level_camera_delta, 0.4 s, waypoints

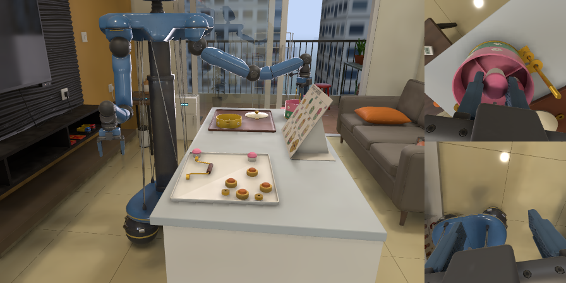R -500 573 1450, 1 100 -5, -98 0 -18, 94. L 559 401 1928, 4 100 0, -79 3 -61, 35. Base. Camera 1361, 0 34 94, 100 1 0

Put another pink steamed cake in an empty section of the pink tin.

R500500500500500500500 L499505500500500504498 B500500500
